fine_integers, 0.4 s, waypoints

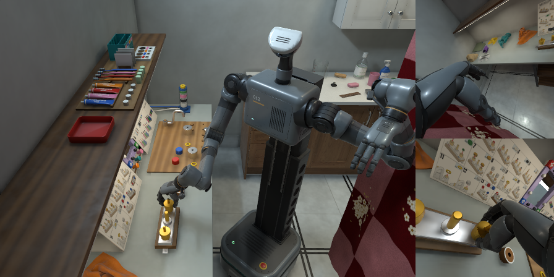R 562 -192 83, 1 0 -100, 42 -91 0, 38, tips 17 19 123, 26 74 125, 6 74 124, -14 43 57. L 266 441 545, 0 0 -100, -100 0 0, 96, tips 17 13 122, 29 -106 123, 6 -107 125, -18 -107 121. Base. Camera 1124 594 1158, -58 -56 -60, -69 72 0
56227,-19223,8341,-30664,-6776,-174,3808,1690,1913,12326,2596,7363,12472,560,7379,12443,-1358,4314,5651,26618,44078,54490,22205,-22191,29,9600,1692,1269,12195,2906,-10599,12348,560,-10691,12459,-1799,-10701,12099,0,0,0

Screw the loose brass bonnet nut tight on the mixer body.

56282,-19161,8451,-30726,-6510,-168,3729,1689,1814,12326,2597,7377,12472,560,7387,12448,-1345,4276,5649,26577,44110,54486,22208,-22213,2,9600,1692,1269,12195,2906,-10598,12349,560,-10689,12459,-1799,-10703,12099,4,-1,9
